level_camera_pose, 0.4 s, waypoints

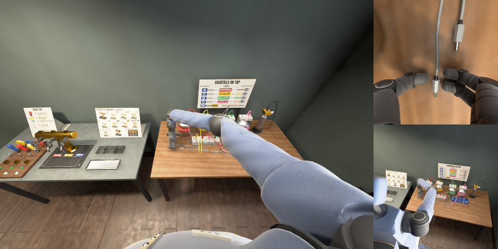R -126 968 720, 0 100 0, -13 0 -99, 27, tips 0 -26 159, 15 24 160, -15 24 160. Base. Camera 970, 0 70 72, 100 0 0
R469742430500600500487500401027t500500500i500500500m500500500 B500500500

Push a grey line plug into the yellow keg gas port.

R468742430500600500487500401016t500505500i500493500m500493500
